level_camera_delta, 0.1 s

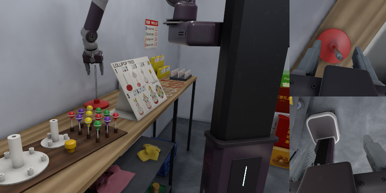R 502 78 1238, 0 100 0, 98 0 22, 94. L -263 206 1155, 0 89 46, 100 -1 3, 62. Base. Camera 401, 1 28 96, 100 -3 0

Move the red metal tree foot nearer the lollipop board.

R500500500 L500516509500500500500 B500500500
